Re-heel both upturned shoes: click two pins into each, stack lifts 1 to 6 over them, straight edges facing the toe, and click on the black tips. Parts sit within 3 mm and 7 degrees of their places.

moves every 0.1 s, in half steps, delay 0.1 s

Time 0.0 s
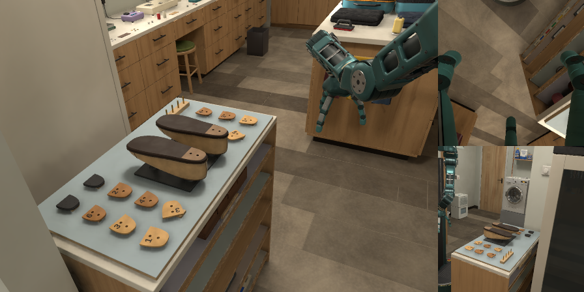C534 R585638487500600500405500530148t500416653i573542653m427542653e584580428

hold
R500504500
R500516500e500516500
R500532500e500534500
R500548500e500544500
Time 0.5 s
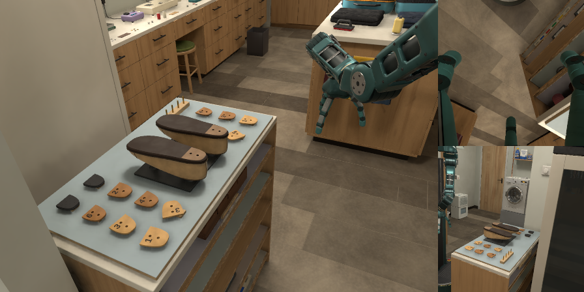C534 R585641487500600500405500530148t500416653i573542653m427542653e584581428

R500552500e500544500
R500550500e500544500
R500544500e500544500
R500542500e500544500
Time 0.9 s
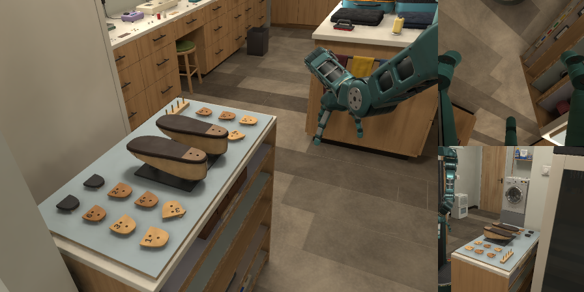C534 R585652487500600500405500530148t500416653i573542653m427542653e584590428

R500542500e500544500
R500540500e500544500
R500530500e500544500
R500514500e500528500
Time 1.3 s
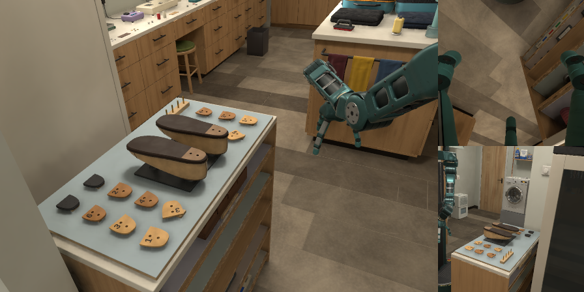C534 R585660487500600500405500530148t500416653i573542653m427542653e584599428

hold
hold
hold
hold
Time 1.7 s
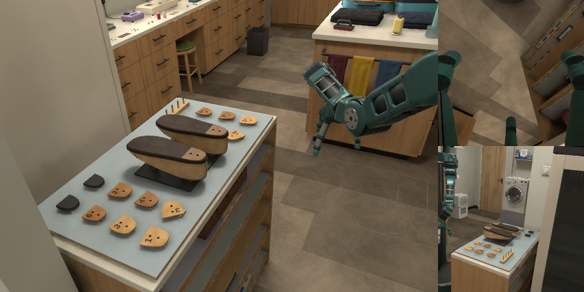C534 R585661487500600500405500530148t500416653i573542653m427542653e584603428

R489490519506498501500t500502500i498499500m502499500
R476474539514496502500t500508500i493496500m507496500
R456460552519498505500t500512500i490494500m510494500
R440452552521502505500t500511500i490495500m510495500
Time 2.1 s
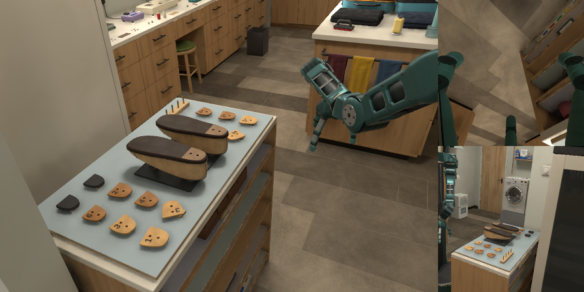C534 R582657492499600506404497528141t500421653i568539653m432539653e582601429

R424446549525506508500t500508500i491495500m509495500
R416444546527508510500t500505500i491495500m509495500
R411448539524510514500t500505500i491495500m509495500
R406450535524512518500t500506500i491495500m509495500
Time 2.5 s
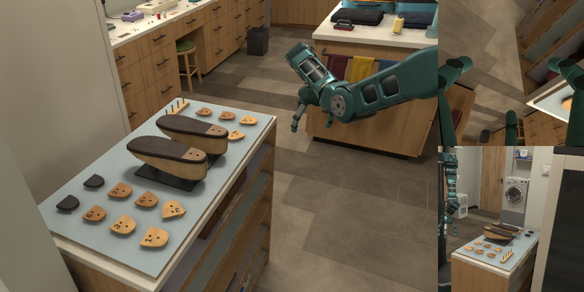C534 R566646503494597525406486531116t500432653i556533653m444533653e576596432

R403452526521514521500t500507500i491495500m509495500
R400454520521516523500t500508500i490494500m510494500
R399458513518518527500t500508500i490494500m510494500
R400462505514520528500t500508500i490494500m510494500
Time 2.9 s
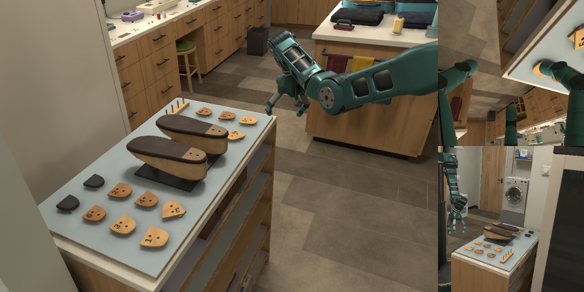C534 R545636509483590541413467538093t500441653i545526653m455526653e568591434

R405464498509522532500t500508500i490494500m510494500
R408468490505524531500t500508500i489494500m511494500
R415470485502524531500t500510500i489494500m511494500
R420474482498524530500t500512500i489494500m511494500
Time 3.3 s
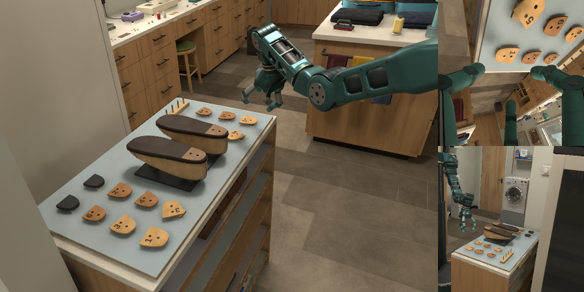C534 R524628509472582550430447548068t500451653i533519653m466519653e561587433

R425476477493526531500t500512500i489493500m511493500
R427478473492526529500t500513500i489494500m511494500
R430480467488524527500t500513499i494497499m506497499
R435482464486524526500t500513499i495497499m505497499
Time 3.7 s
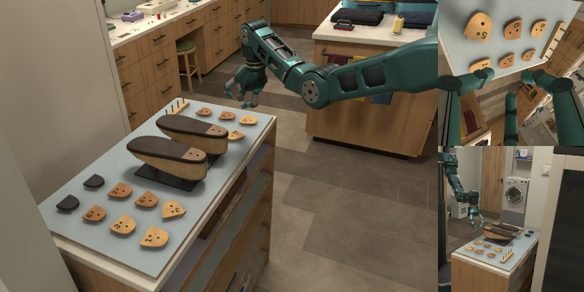C534 R508623504465578553453437562038t500466653i521512653m479512653e556585432

R437482458482526526500t500504500
R440482457480526523500t500508497i485492494m515492494
R443484451477524521500t500501500i499500500m501500500
R445486447475522519500t500504500
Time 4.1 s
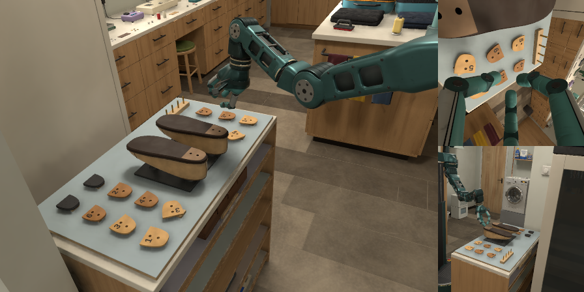C534 R494619495461578550478440577018t500477651i512507650m488507650e552583430

R448486442473522516500
R449484438472522514500i501501501m499501501
R450484430468522511500t500512495i484491491m516491491
R452484426469522507500t500501500i501501500m499501500
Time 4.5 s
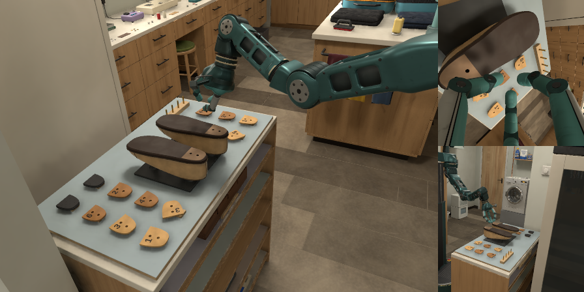C534 R483617482459582540498455589022t500479652i516509652m484509652e548582428

R453484418467520505500
R456484413465518501500t500495503
R459484405466518497500
R460484399467516493500
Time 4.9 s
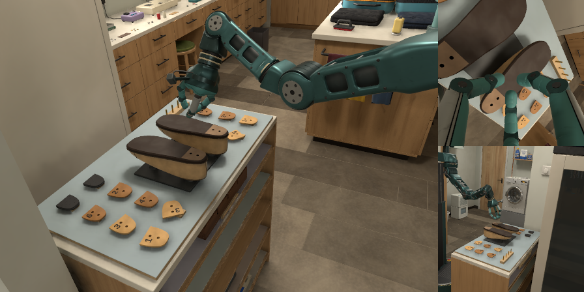C534 R473613464462589525512478597023t500480652i517510652m483510652e543580424

R465484396470516487500
R469484392472514484500
R476488391475514480500
R480490390479514477500
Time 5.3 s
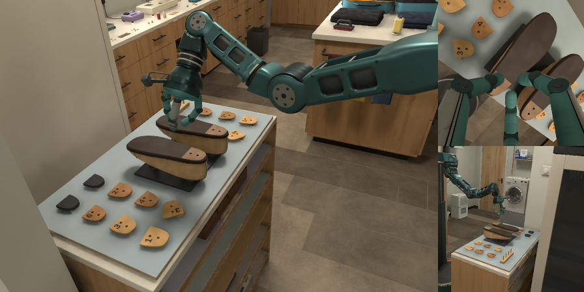C534 R466610441473596509522497597024t500480652i518510652m482510652e536578418

R484494388484516473500
R486496387488516472500
R484496390494520475500
R475496395497526479500
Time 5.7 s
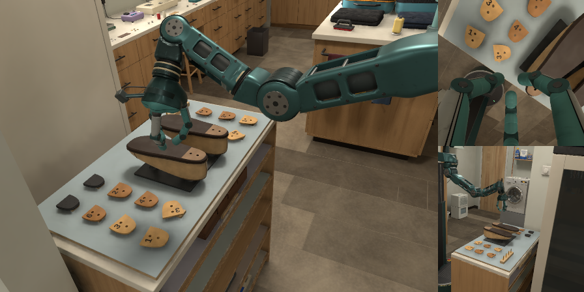C534 R463609417493600500534502594024t500480652i518510652m482510652e529577408

R462496403498534488500
R451496410499538496500
R450496412500540500500
R455498410500540502500
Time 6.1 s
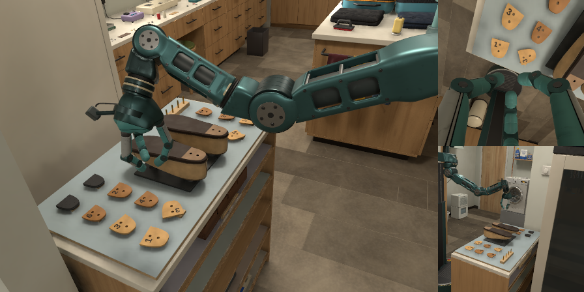C534 R454608397501600500556500583024t500480652i518510652m482510652e523575395

R461498411500540502500
R465498412500538500500
R470498417500538500500
R477498422500536502500
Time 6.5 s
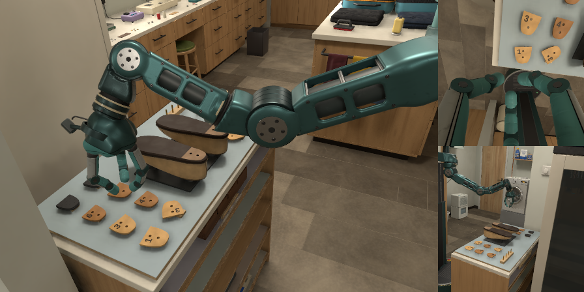C534 R446608378501600500577500563024t500480652i518510652m482510652e520575383

R484500433500530502500
R490500444500524500500
R494498461500518500500
R498498473500514500500
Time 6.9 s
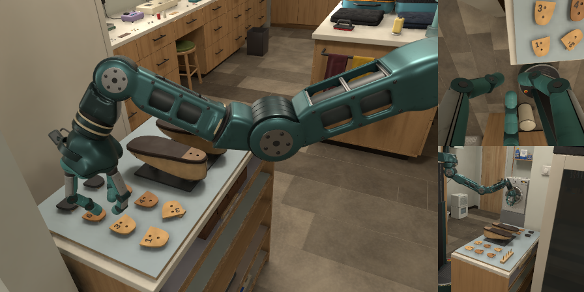C534 R442608365500600500589500546024t500480652i518510652m482510652e519575373

R500500488
hold
hold
hold
B500500498
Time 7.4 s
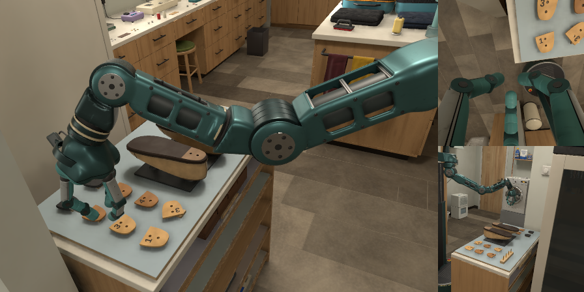C534 R442608362500600500591500542024t500480652i518510652m482510652e519575371

B500500490
B499500479
R499500504 B498500468
B498500458
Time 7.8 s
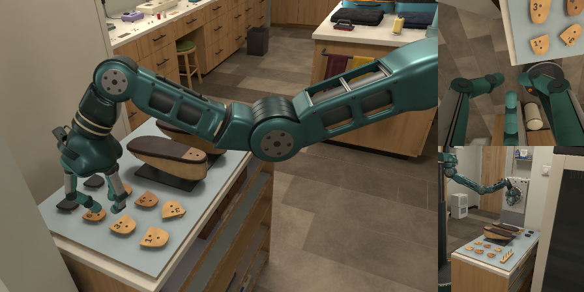C534 R442608369500600500592500538024t500480652i518510652m482510652e519575373

R501498504 B498500448
B498500440
R500500502 B497500434
B497500428
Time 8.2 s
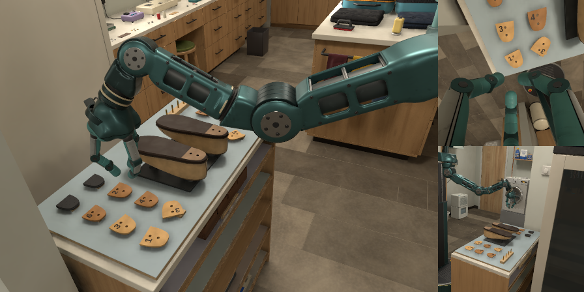C534 R446608396500600500597500523024t500480652i518510652m482510652e522575387

B497500423
R502498502 B497500420
B497500418
B497500418
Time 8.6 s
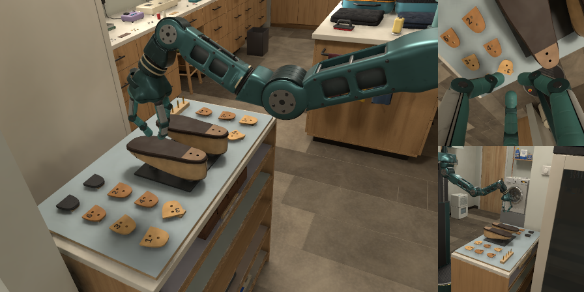C534 R459608434500600499600500501024t500480652i518510652m482510652e531575407

B496500419
R500500498 B496500423
B497500427
B498500433
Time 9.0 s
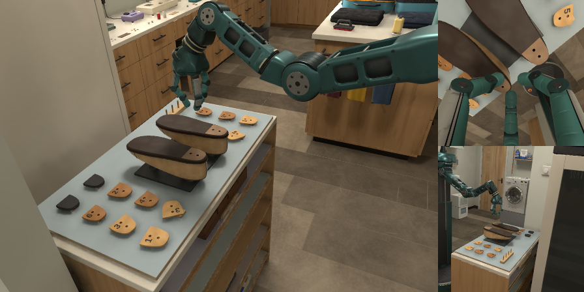C534 R480608468500600499597500477024t500480652i518510652m482510652e544575425

B498500440
B498500449
R498500498 B498500458
B498500468
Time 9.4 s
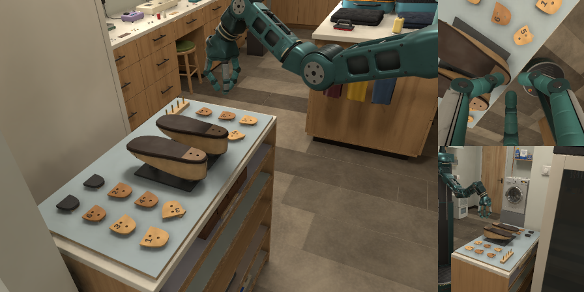C534 R500608489500600499592500461024t500480652i518510652m482510652e557575437

R499500496502500500500 B499500479
R496500497 B499500490
hold
hold
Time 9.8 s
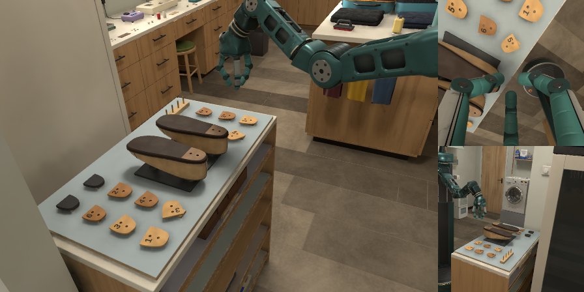C534 R507608494499600500590501456024t500480652i518510652m482510652e562576440

hold
hold
hold
B501500500
B507500500
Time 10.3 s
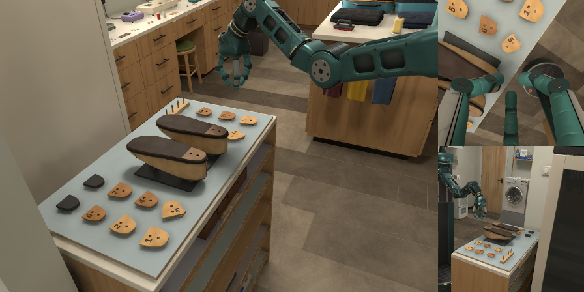C534 R507608494500600500590500456024t500480652i518510652m482510652e562576440

B517500500
B528500500
B538500501
B547500501
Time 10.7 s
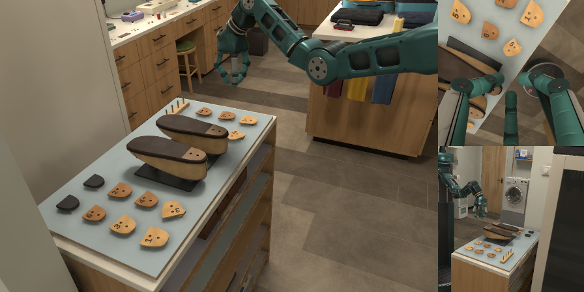C534 R505607499499600501590501456024t500480652i518510652m482510652e560576446

B555500502
B561500502
B565500501
B568500501
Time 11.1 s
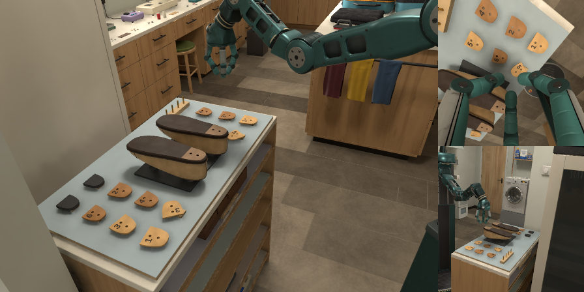C534 R496608521500600500590501457024t500480652i518510652m482510652e551576466

B569500501
B569500501
B566500501
B561500501
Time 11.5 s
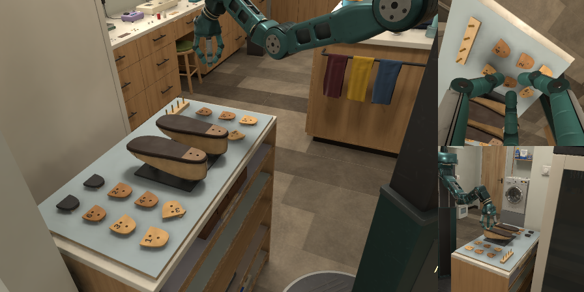C534 R485608548500600500590500457024t500480652i518510652m482510652e540576493

B555500501
B548500500
B539500500
B530500500
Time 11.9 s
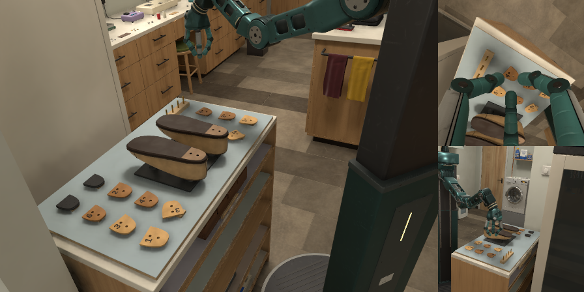C534 R475608570500600500590500457024t500480652i518510652m482510652e531576515

B519500501
B509500500
hold
hold
